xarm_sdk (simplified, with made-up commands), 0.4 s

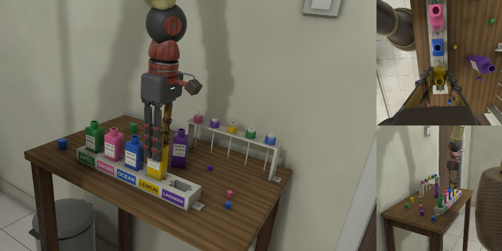R 513 -173 111, -1 0 -100, 96 27 0, 29. Base. Camera 110 -671 433, 65 66 -38, 73 -68 9
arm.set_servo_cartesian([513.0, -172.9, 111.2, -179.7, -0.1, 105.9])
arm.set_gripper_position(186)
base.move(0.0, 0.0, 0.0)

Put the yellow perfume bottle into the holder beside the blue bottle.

arm.set_servo_cartesian([506.3, -170.0, 78.9, -180.0, 0.1, 105.9])
arm.set_gripper_position(123)
